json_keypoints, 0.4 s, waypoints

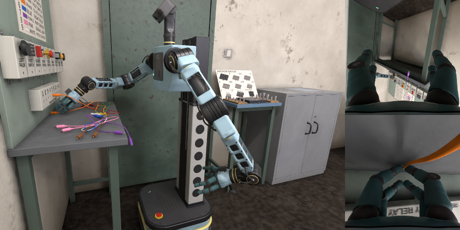R 643 -195 848, 72 19 -66, -24 97 1, 2, tips 18 -7 132, 19 11 131, -19 9 131, -19 -6 131. L 2 365 605, 64 -67 -39, 68 72 -12, 112, tips 19 66 131, 19 -66 131, -19 -66 131, -19 66 131. Base. Camera 420 1070 1101, -34 -91 -24, -94 34 2
{"right": {"points": [556.0, -217.4, 927.3, 645.5, -205.8, 847.5, 640.1, -184.5, 847.6], "thumb": [18.1, -6.7, 131.9], "index": [18.6, 11.5, 131.5], "middle": [-18.6, 9.4, 130.7], "ring": [-18.6, -6.3, 131.0]}, "left": {"points": [-74.0, 445.2, 651.3, 47.2, 412.9, 596.4, -42.3, 317.7, 612.8], "thumb": [18.6, 66.0, 131.1], "index": [18.6, -66.1, 131.0], "middle": [-18.6, -66.1, 131.0], "ring": [-18.6, 66.1, 131.1]}, "base": [0.0, 0.0, 0.000]}

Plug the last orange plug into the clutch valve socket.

{"right": {"points": [525.2, -231.2, 936.5, 607.4, -223.4, 848.9, 603.2, -203.5, 849.0], "thumb": [19.1, 2.9, 128.6], "index": [18.6, -0.7, 127.3], "middle": [-18.6, -0.3, 127.3], "ring": [-18.6, 4.0, 127.7]}, "left": {"points": [-74.0, 445.1, 651.4, 47.2, 412.9, 596.5, -42.2, 317.6, 612.9], "thumb": [18.6, 66.1, 131.0], "ring": [-18.6, 66.1, 131.0]}, "base": [0.1, 0.0, 0.000]}
